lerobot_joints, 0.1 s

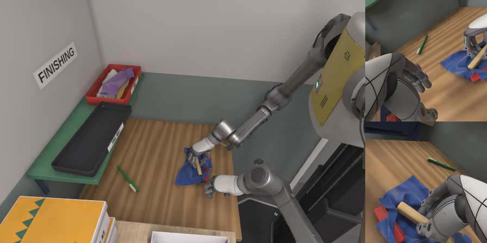R joints 12 19 -62 91 -2 -43 40, 469 10 39, 2 10 -99, 83 56 7, 13, tips 16 35 135, 25 65 135, 7 64 135, -11 62 132. L joints -9 43 -60 126 -26 -67 83, 341 181 137, 5 -12 -99, -99 -12 -3, 40, tips 14 -23 134, 25 -79 135, 7 -79 135, -11 -79 131. Torso joints 939. Base. Camera 363 647 885, 22 -71 -66, -94 -33 4
{"right_j1.pos": 11.8, "right_j2.pos": 19.4, "right_j3.pos": -61.7, "right_j4.pos": 91.4, "right_j5.pos": -2.5, "right_j6.pos": -42.8, "right_j7.pos": 40.4, "right_grip.pos": 13, "right_thumb_x.pos": 16.0, "right_thumb_y.pos": 35.1, "right_thumb_z.pos": 134.6, "right_index_x.pos": 25.3, "right_index_y.pos": 65.1, "right_index_z.pos": 135.2, "right_middle_x.pos": 6.5, "right_middle_y.pos": 64.2, "right_middle_z.pos": 134.8, "right_ring_x.pos": -11.3, "right_ring_y.pos": 62.5, "right_ring_z.pos": 131.8, "left_j1.pos": -9.3, "left_j2.pos": 43.2, "left_j3.pos": -60.2, "left_j4.pos": 126.4, "left_j5.pos": -25.8, "left_j6.pos": -67.4, "left_j7.pos": 83.3, "left_grip.pos": 38, "left_thumb_x.pos": 14.0, "left_thumb_y.pos": -22.7, "left_thumb_z.pos": 134.1, "left_index_x.pos": 24.9, "left_index_y.pos": -78.6, "left_index_z.pos": 135.1, "left_middle_x.pos": 6.7, "left_middle_y.pos": -78.8, "left_middle_z.pos": 135.3, "left_ring_x.pos": -11.1, "left_ring_y.pos": -79.4, "left_ring_z.pos": 131.3, "t1.pos": 938.9, "forward.pos": 0.0, "left.pos": 0.0, "turn_left.pos": 0.0}

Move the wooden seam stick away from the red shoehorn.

{"right_j1.pos": 11.7, "right_j2.pos": 19.6, "right_j3.pos": -61.7, "right_j4.pos": 92.6, "right_j5.pos": -2.4, "right_j6.pos": -44.0, "right_j7.pos": 40.4, "right_grip.pos": 0, "right_thumb_x.pos": 17.9, "right_thumb_y.pos": 51.2, "right_thumb_z.pos": 129.2, "right_index_x.pos": 24.1, "right_index_y.pos": 56.7, "right_index_z.pos": 132.3, "right_middle_x.pos": 6.3, "right_middle_y.pos": 60.8, "right_middle_z.pos": 133.0, "right_ring_x.pos": -11.3, "right_ring_y.pos": 59.5, "right_ring_z.pos": 130.8, "left_j1.pos": -9.3, "left_j2.pos": 43.2, "left_j3.pos": -60.2, "left_j4.pos": 126.4, "left_j5.pos": -25.9, "left_j6.pos": -67.4, "left_j7.pos": 83.3, "left_grip.pos": 38, "left_thumb_x.pos": 13.8, "left_thumb_y.pos": -22.6, "left_thumb_z.pos": 134.1, "left_index_x.pos": 24.9, "left_index_y.pos": -78.7, "left_index_z.pos": 135.1, "left_middle_x.pos": 6.7, "left_middle_y.pos": -78.3, "left_middle_z.pos": 135.3, "left_ring_x.pos": -11.1, "left_ring_y.pos": -79.5, "left_ring_z.pos": 131.3, "t1.pos": 938.9, "forward.pos": 0.0, "left.pos": 0.0, "turn_left.pos": 0.0}
